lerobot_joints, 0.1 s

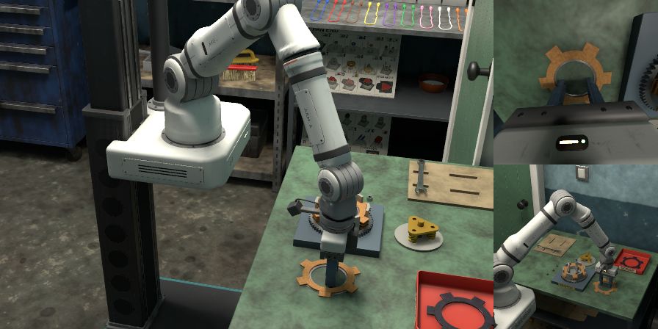R joints 40 46 102 0 32 -41, 470 -349 14, -1 1 -100, -1 100 1, 40. Torso joints 509. Base. Camera 555 -1464 890, -20 85 -49, 97 24 1
{"j1.pos": 40.5, "j2.pos": 45.7, "j3.pos": 102.4, "j4.pos": 0.1, "j5.pos": 32.4, "j6.pos": -41.1, "grip.pos": 36, "t1.pos": 508.6, "forward.pos": 0.0, "left.pos": 0.0, "turn_left.pos": 0.0}

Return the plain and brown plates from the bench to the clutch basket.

{"j1.pos": 40.5, "j2.pos": 46.0, "j3.pos": 102.3, "j4.pos": 0.1, "j5.pos": 32.2, "j6.pos": -41.1, "grip.pos": 36, "t1.pos": 508.5, "forward.pos": -0.2, "left.pos": 0.0, "turn_left.pos": 0.0}
